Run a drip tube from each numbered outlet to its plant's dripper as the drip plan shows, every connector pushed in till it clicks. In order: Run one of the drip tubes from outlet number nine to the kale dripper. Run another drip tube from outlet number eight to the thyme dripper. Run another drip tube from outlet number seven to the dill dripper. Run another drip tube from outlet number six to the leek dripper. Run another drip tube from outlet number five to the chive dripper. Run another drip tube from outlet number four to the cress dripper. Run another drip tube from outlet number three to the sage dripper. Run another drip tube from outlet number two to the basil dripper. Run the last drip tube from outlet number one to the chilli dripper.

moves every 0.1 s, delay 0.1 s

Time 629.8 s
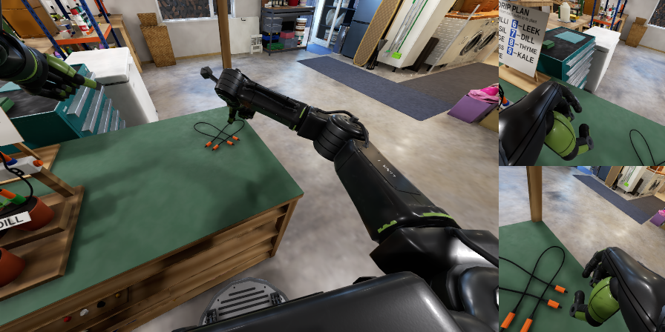C548 R488594392476595518559500581013t517527606i517567608m506543574r490540566l478539559e550562324 L409542350527572564592500462011t517472606i517435608m507456574r490460566l478461559e376523247

R479545506497498496500e462511492
R490546503499500498500e477516491
R498529501e488511495
R500509500
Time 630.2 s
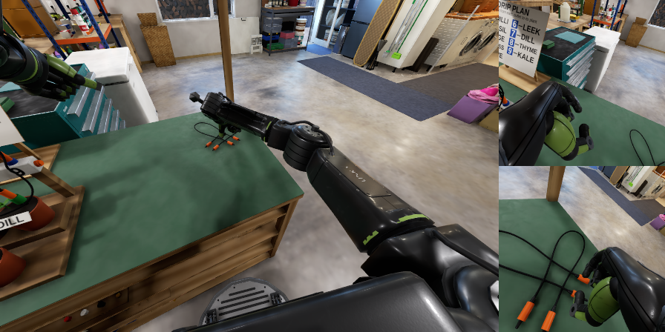C548 R478616395483598511557500582013t517527606i517567608m506543574r490540566l478539559e533568320 L409543350527572565592500462011t517472606i517435608m507456574r490460566l478461559e377524247

hold
hold
hold
hold
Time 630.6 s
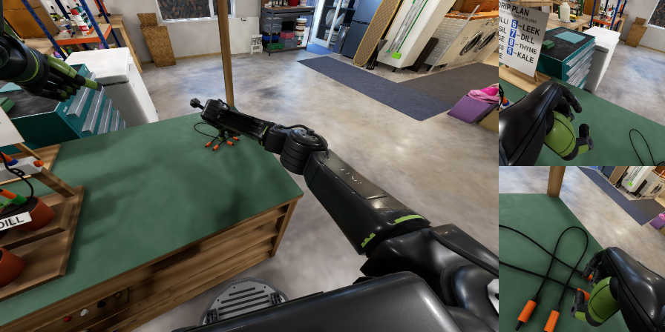C548 R478617395483598512557500582013t517527606i517567608m506543574r490540566l478539559e532568320 L409543350527572564592500462011t517472606i517435608m507456574r490460566l478461559e376524247

R502499499
hold
R502498499
hold
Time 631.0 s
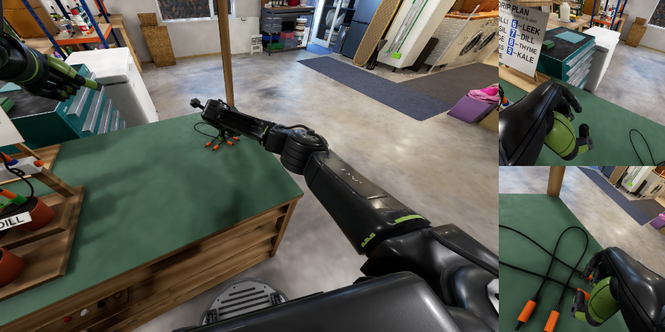C548 R478617395483598512557500582013t517527606i517567608m506543574r490540566l478539559e533568320 L409543350527572564592500462011t517472606i517435608m507456574r490460566l478461559e376524247

hold
hold
R502482499 Lt500502500i500498500
R504464498
R510458496501500502500 Lt500501500
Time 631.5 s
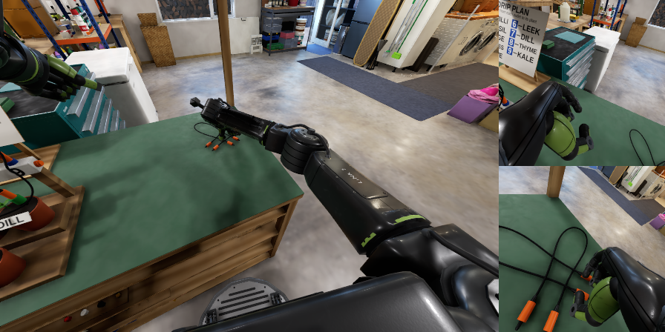C548 R478614395483598512557500582013t517527606i517567608m506543574r490540566l478539559e533567320 L409543350527572564592500462012t517472606i517434608m507456574r490460566l478461559e376524247

R517462494503501503500 L504501500
R522464492504502504500 L514513510497501502500
R525466491504502505500 L524525520493503504500
R528469491504502506500e538492503 L528531525492503504500
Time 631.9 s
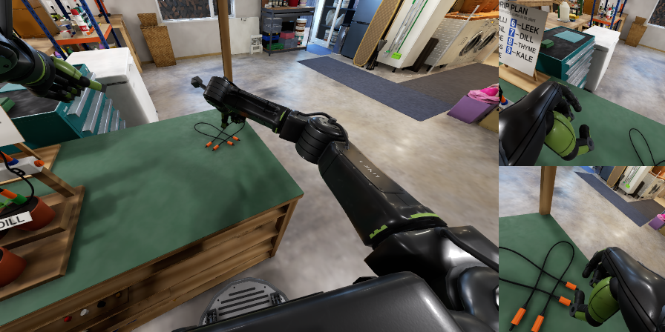C548 R484597393479596516558499582013t517527606i517567608m506543574r490540566l478539559e544562323 L411545352527573563592500461013t517473606i517433608m507456574r490460566l478461559e378523251

R529470490504502506500 L529532525493503504500
R529470489504502506500 L528532523493503504500e523499536
R529470488504502507500 L528532522493503504500e526500536
R529470488504502507500 L528531523493503504500
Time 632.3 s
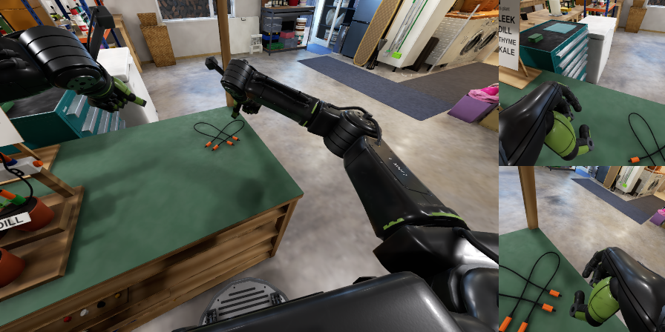C548 R497582388470592525561499579013t517527606i517567608m506543574r490540566l478539559e564559323 L424562363524583551590501456013t517473606i517433608m507456574r490460566l478461559e389522269

R529471489505502506500 L528532524492503504500
R529471489505502506500 L528532524492503504500
R529471489504502506500 L528531523493503504500
R529471489504502506500 L528531523493503504500e537514531
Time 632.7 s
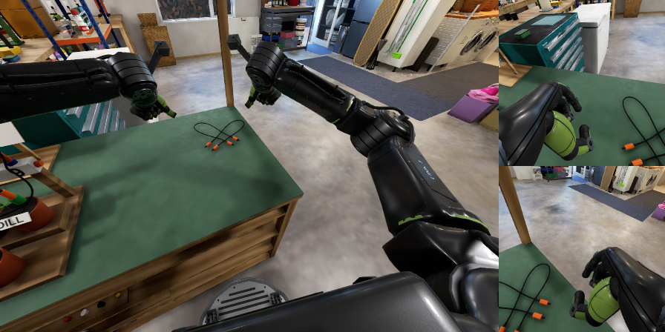C548 R507570384463587532563499577013t517527606i517567608m506543574r490540566l478539559e574558321 L435575373521589541588501452013t517473606i517433608m507456574r490460566l478461559e399526281

R528471489505502506500 L528532524493503504500e540517530
R528470489505502506500 L527532524493503504500e542521528
R528470489505502506500 L526533523494503504500e543524525
R528471488505502506500 L525535521494503504500
